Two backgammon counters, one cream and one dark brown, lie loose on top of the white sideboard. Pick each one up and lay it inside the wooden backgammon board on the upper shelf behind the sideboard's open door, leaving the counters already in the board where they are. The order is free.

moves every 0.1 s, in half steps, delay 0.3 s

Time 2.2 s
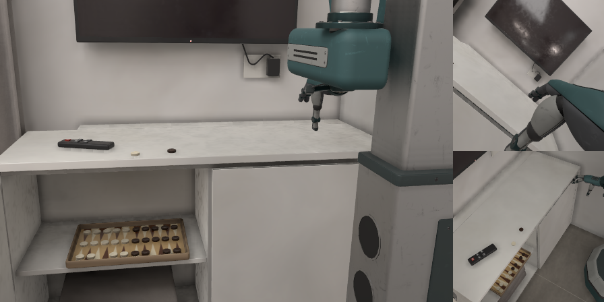C515 R555550545488588546485452587096t515488623i521606624m504606625e563434524

hold
Rm500498500
Ri498500500m500481499
Ri496500500m500456485
Ri495500500m501444462
Ri496500500m502457456
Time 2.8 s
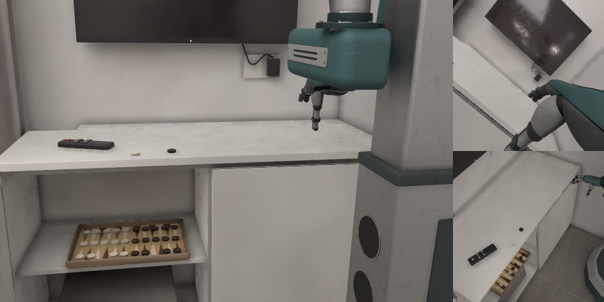C515 R555550545488588546485452587096t515488623i521606624m504602625e563434524

Rm502480467
hold
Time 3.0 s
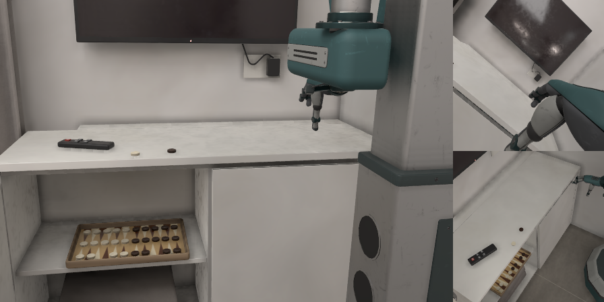C515 R555550545488588546485452587082t515488623i518606624m504563611e563434524

Rm501498493
Rt500501501i500498501m500500495
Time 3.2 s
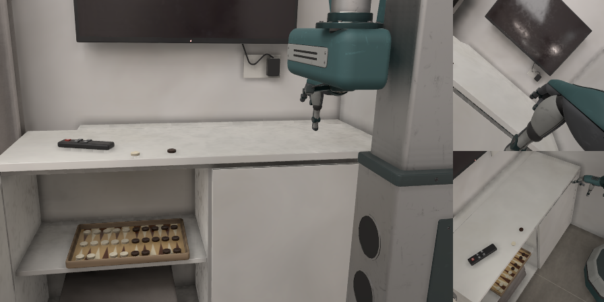C515 R555550545488588546485452587072t515488623i516605624m506545582e563434524

R489500505500496498500t500511502i500484500
R468500512498488492500t500512502
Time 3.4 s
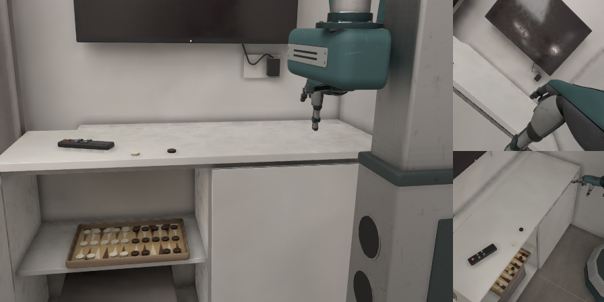C515 R555550545488588546485452587072t515488623i516605624m506543578e563434524

R447498519499480486500t500514501
R430498525498474484500i500489486
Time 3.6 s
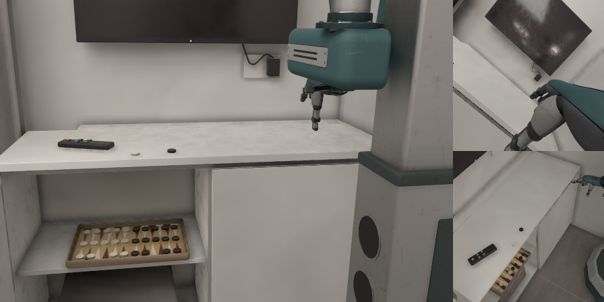C515 R554550545488588546484452586068t515489623i516601625m506544575e563434524

R421500529498472482500i500488484
R415500530497472480500t500501497i501490485
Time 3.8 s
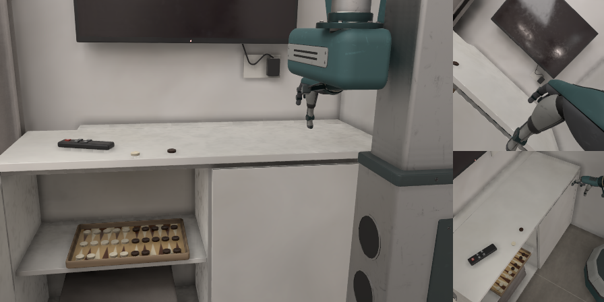C515 R546550548489589544472454585050t515502627i516589624m506544574e559431522

R412498529497470480500t500505493i500498493
R410498529499470480500t500511485i500497498
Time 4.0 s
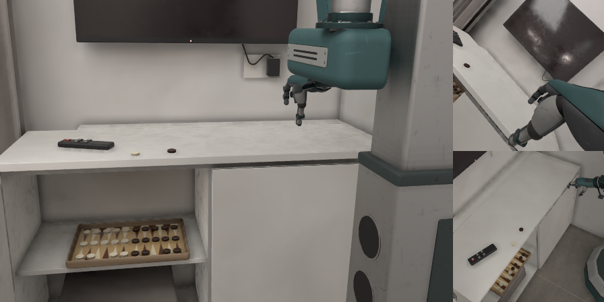C515 R540550550490590543463457582043t515504625i516580614m506544574e555428518

R408498530501472479500t500511484i500497500
R406498530501472479500t500509487
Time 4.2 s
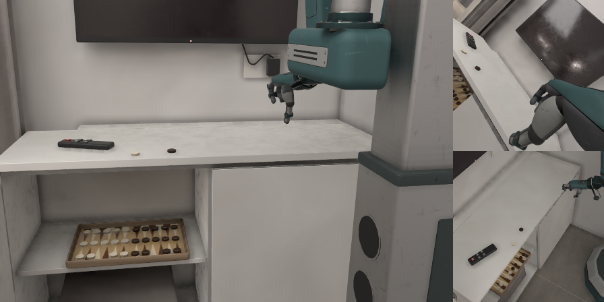C515 R528550555494591541448462576038t516507621i516577607m506544574e550425515

R405500531501472479500t500499502i501497500
R405500531502472481500t500506501i501491497m500500497
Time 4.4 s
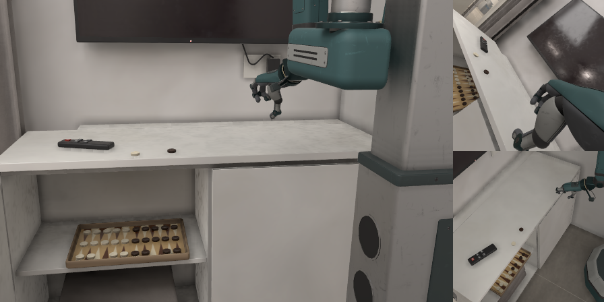C515 R521550557496591541440465572030t516514612i516575607m506544574e547424512

R401498532501472479500t500503498i500498500m500499500
R401498532501472479500t501510493i501495498m500500498
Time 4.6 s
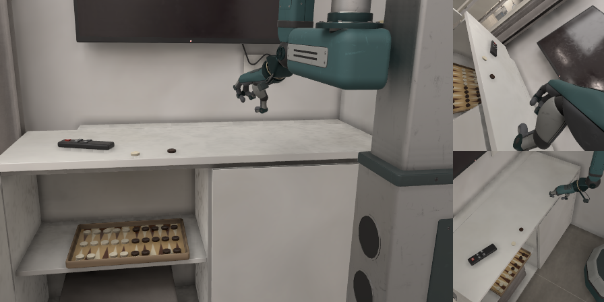C515 R509550562500591542427471562027t516516610i517573608m506544574e543423510

R399500532504472481500t500498497i499505502m500500502
R399500532504472481500t500498499i499503501
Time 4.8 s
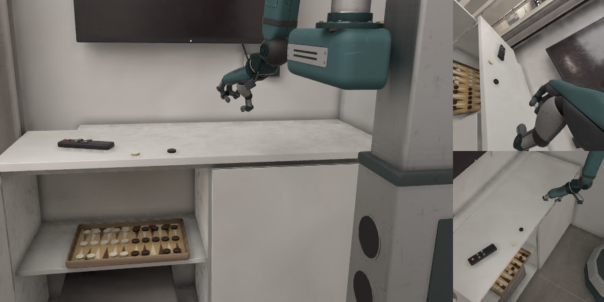C515 R501550565502591542421476556021t516520610i517569606m506544573e539424508

R399500532504474481500i499505501
R399500532506474480500
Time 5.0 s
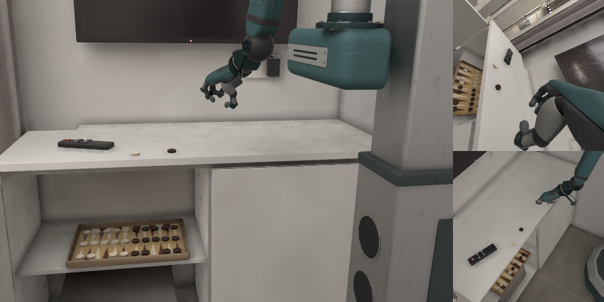C515 R487551570506590544412483545020t516522606i517570607m506543573e536426507

R406500528506476482500
R417498524505478485500
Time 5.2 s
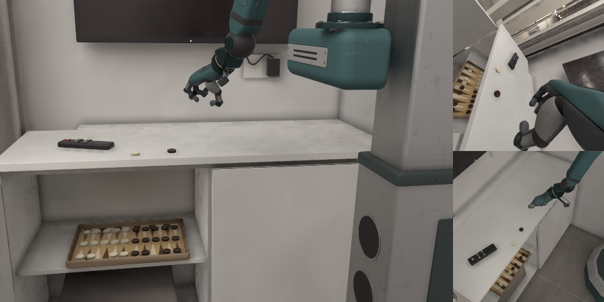C515 R479551573508589545408489538023t516520606i517572608m506544574e532430507

R438498517504484489500
R463500509503492495500
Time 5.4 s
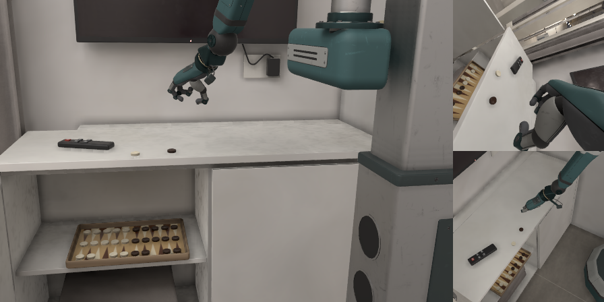C515 R469551577510587548404495529024t516520606i516574607m506544574e528434507

R482500504501496498500
hold
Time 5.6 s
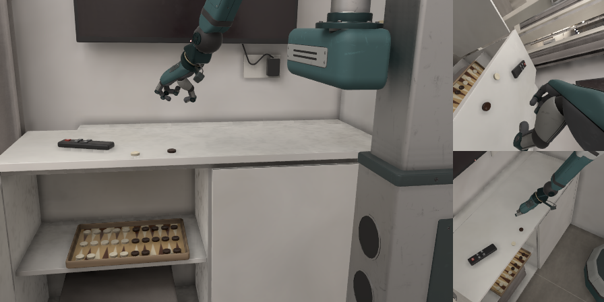C515 R462550579511586550403499523024t516519606i516574607m506544574e526438506

hold
R500500498
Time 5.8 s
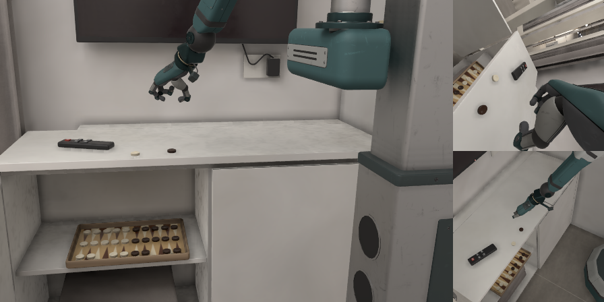C515 R460550580511586550402501521024t516519606i516574607m506544574e525439507

hold
R500504500
R500516500e500516500
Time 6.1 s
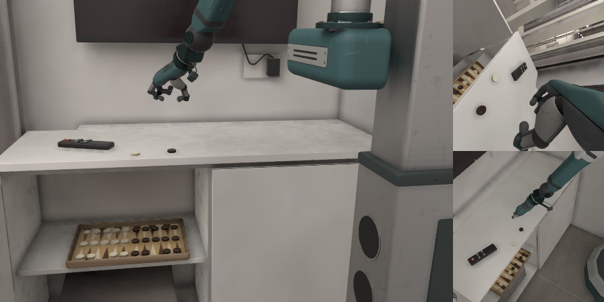C515 R460550579511586550402500521024t516519606i516574607m506544574e525439506

R500530500e500530500
R502542500e500540500
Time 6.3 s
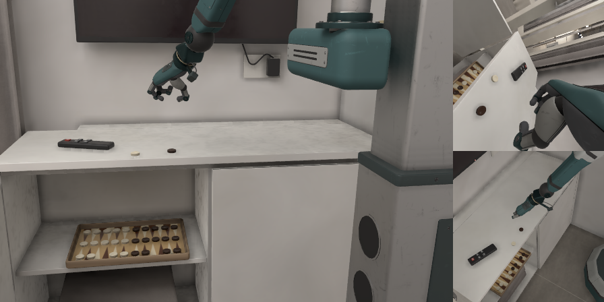C515 R459551579511586550402500521024t516519606i516574607m506544574e525439506

R500550500e499548502
R500548500e498546500
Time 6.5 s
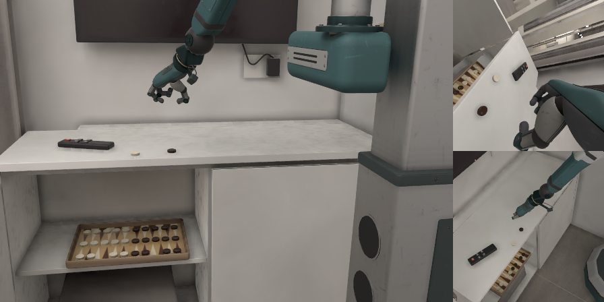C515 R460554579511586550402500521024t516519606i516574607m506544574e524443507

R500540500e500540500
R500540500e500540500
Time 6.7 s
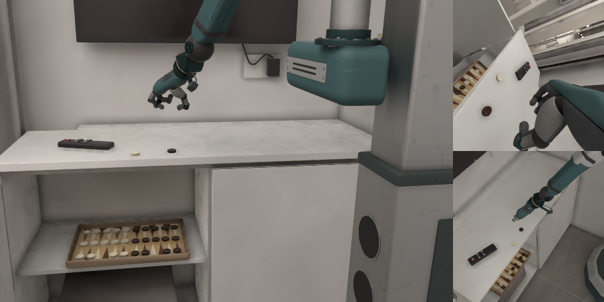C515 R460561579511586550402500521024t516519606i516574607m506544574e524448507

R500540500e500540500
R500538500e500538500
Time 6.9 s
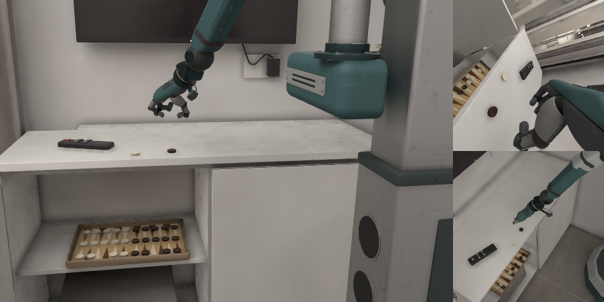C515 R460565579511586550402500521024t516519606i516574607m506544574e524453507

R500534500e502536500
R500538500e500540500
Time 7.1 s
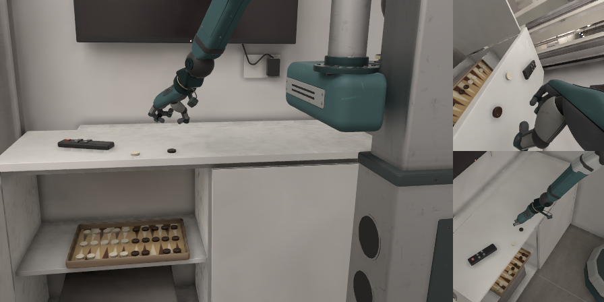C515 R460569579511586550402500521024t516519606i516574607m506544574e524457507

R500540500e500540500
R500534500e502536500
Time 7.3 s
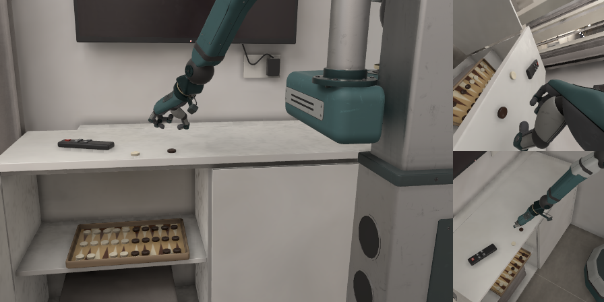C515 R460573579511586550402500521024t516519606i516574607m506544574e524461507

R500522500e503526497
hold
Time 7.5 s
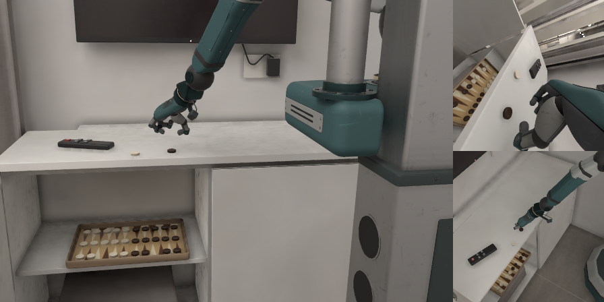C515 R460578579511586550402500521024t516519606i516574607m506544574e524466507

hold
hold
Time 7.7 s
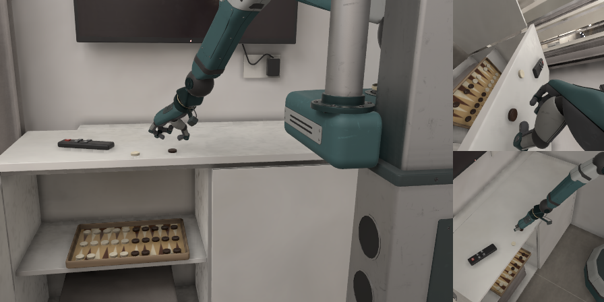C515 R459580579511586550402500521024t516519606i516574607m506544574e525469507

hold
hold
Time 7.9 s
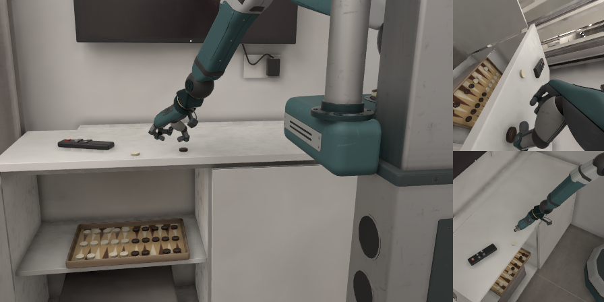C515 R459580579511586550402500521024t516519606i516574607m506544574e525469506

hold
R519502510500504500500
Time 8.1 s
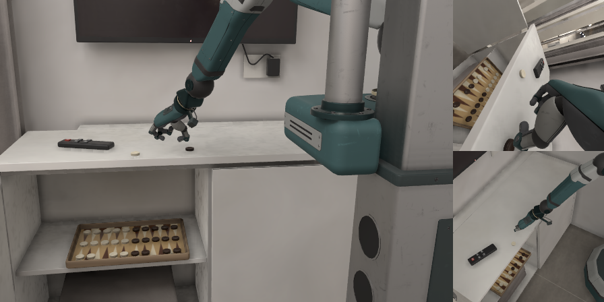C515 R459580579511586550402500521024t516519606i516574607m506544574e525469506

R533502519500508500500
R539500524500508500500
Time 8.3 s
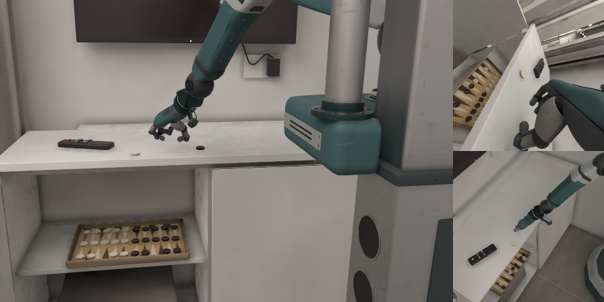C515 R459580579511586550402500521024t516519606i516574607m506544574e525469506

R536500522500508500500
R528500516
